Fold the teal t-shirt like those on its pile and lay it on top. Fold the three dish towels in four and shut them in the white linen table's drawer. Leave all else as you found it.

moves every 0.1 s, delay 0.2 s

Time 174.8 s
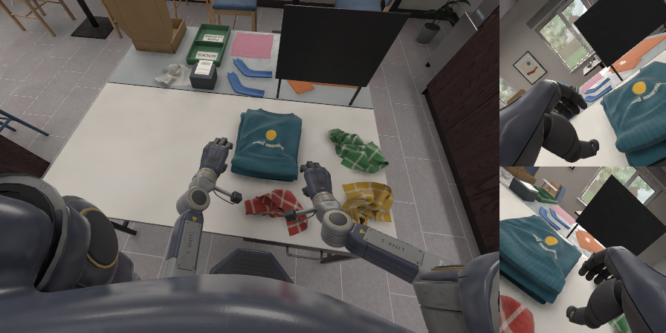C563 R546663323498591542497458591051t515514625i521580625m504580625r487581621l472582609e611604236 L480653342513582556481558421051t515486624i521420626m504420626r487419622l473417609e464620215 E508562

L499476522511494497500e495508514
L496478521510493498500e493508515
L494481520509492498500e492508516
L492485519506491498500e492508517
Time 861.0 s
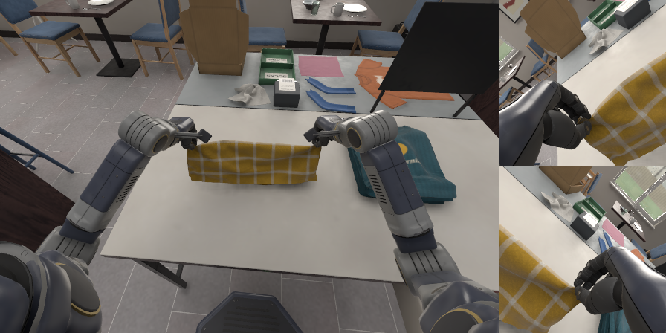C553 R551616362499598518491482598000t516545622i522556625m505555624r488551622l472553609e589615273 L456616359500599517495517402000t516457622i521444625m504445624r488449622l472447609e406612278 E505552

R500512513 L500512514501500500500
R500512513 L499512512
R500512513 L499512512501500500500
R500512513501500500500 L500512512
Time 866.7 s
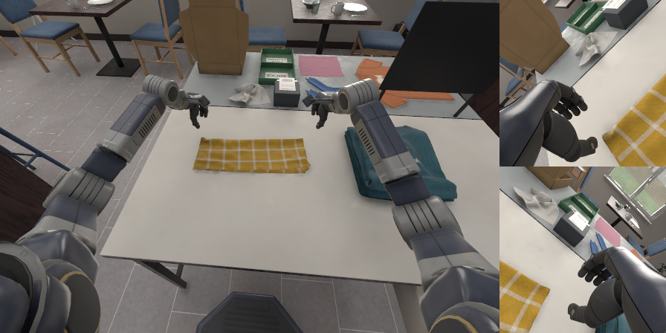C553 R558616391500598518497482598045t515517624i521576625m504577625r487577622l472579609e587600290 L454625400502600508473509404044t515483624i521424625m504423625r487423622l472421609e413594302 E505552

R508486465501500500500t501499500m500502500e512509481 L506492491500506500500t500502500i500498500m500499500r500499500l501499500
R508487462501500500500m500501500r500501500e512509479 L507493491500506500500m500499500r500499500
R508488460501500500500t500498500i500501500m500501500r500502500l500501500 L507494490499506500500m500498500r500498500l500498500
R509491458501500500500m500501500 L508495489499506500500
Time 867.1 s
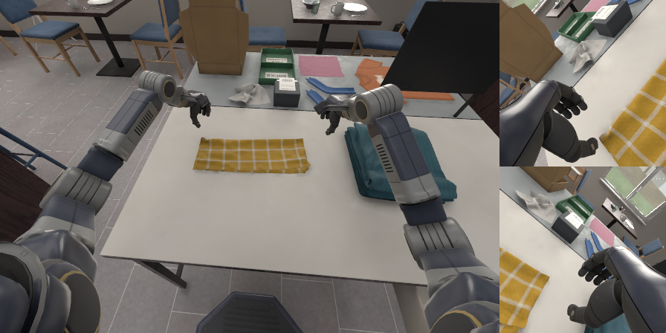C553 R561610376500598520498480598047t515516624i521578625m504578625r487578622l472581609e593605282 L457622397503600508464508407047t514484624i521422625m504422625r487422622l472420609e412593302 E505552

R509492456501501500500t500498500i500502500l500502500 L509496489500506500500t501501500i500499500
R509494453501501500500m500501500 L510497488500505500500l500499500
R509496455501500500500m500501500r500501500e502515471 L510498488499505500500t500501500i500499500m500499500r500499500
R507498463e501511475 L508498490499504500500i500499500
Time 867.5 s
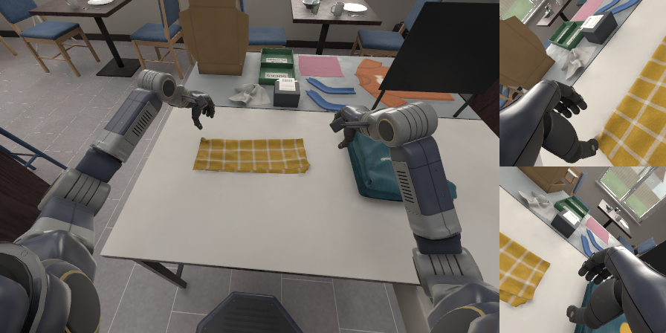C553 R565606358500597523499477597050t515514624i521579625m504579625r487580622l472582609e595612271 L461620393503600507456507411050t515485624i521421625m504421625r487420622l472418609e412593301 E505552

R505499475500500500500e499508484 L505499494500503500500
R502500488 L502500497
hold
hold
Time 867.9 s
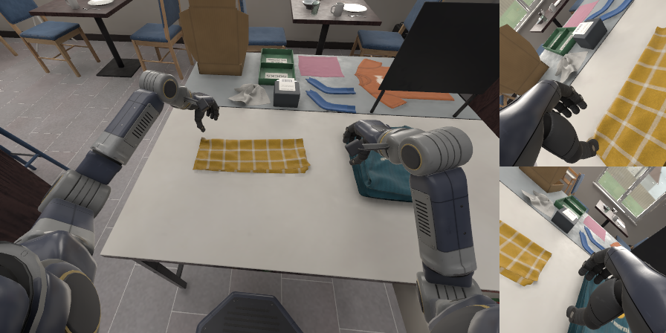C553 R568605345500597525499475597051t515514624i521580625m504580625r487581622l472583609e595617260 L464620390503600506451507413051t515486624i521420625m504420625r487419622l472417609e411594301 E505552

L500499499
B502500498
B511501489
B523503477
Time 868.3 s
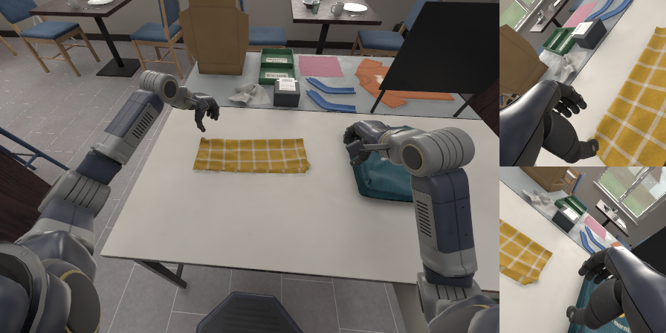C553 R568605344500597524499476597051t515514624i521580625m504580625r487581622l472583609e595618259 L464620390503600506451507413051t515486624i521420625m504420625r487419622l472417609e412594300 E505552

B529504471
B526503475
B515502486
hold
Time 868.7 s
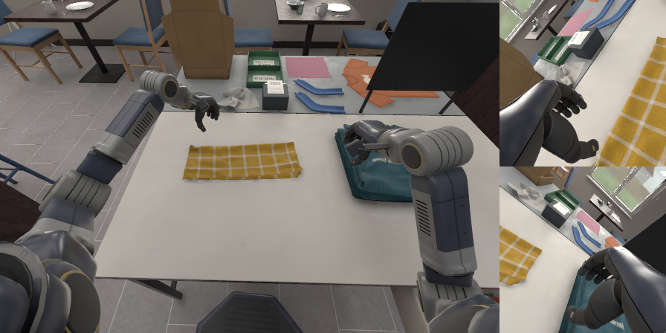C553 R568605345500597524499476597051t515514624i521580625m504580625r487581622l472583609e595618261 L464619391503600506451507413051t515486624i521420625m504420625r487419622l472417609e412594302 E505552

hold
hold
hold
hold
